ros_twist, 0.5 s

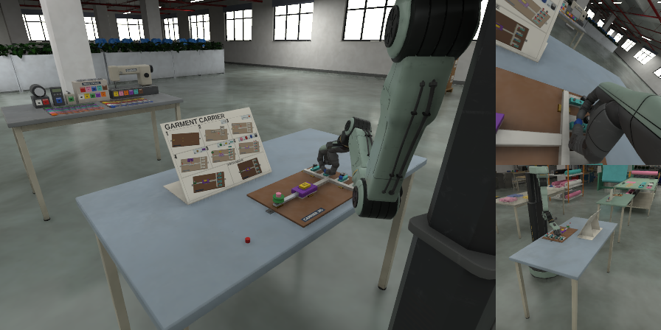R 585 -212 878, 4 0 -100, 100 -9 4, 3, tips 23 40 128, 25 69 131, 8 54 76, -13 52 68. Base. Camera -323 489 1387, 86 -33 -40, -36 -93 0

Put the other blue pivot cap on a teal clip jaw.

twist: {linear: {x: 0.000, y: 0.000, z: -0.007}, angular: {x: 0.00, y: 0.00, z: 0.00}}
gripper: {position: 0.000}
thumb: {thumb_x: 0.000, thumb_y: 0.000, thumb_z: 0.000}
index: {index_x: 0.000, index_y: 0.000, index_z: 0.000}
middle: {middle_x: 0.000, middle_y: 0.000, middle_z: 0.000}
ring: {ring_x: 0.000, ring_y: 0.000, ring_z: 0.000}
cmd_vel: {linear: {x: 0.000, y: 0.000}, angular: {z: 0.000}}
